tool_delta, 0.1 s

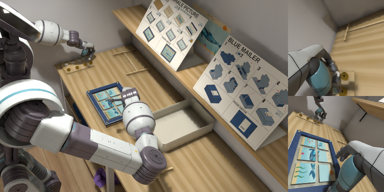R -35 1249 1260, -1 99 16, 0 -16 99, 110, tips 22 -7 153, 34 123 155, 9 123 155. L -329 1303 1765, 0 100 0, -49 0 -87, 5, tips 24 -39 134, 27 -73 136, 9 -55 81. Base. Camera 1342, 4 68 73, 100 -5 0

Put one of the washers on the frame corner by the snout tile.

R500500500500500500499t500500500i500500500m500500500 L553519497500500500495t500497498i501504498m500501501 B500500500
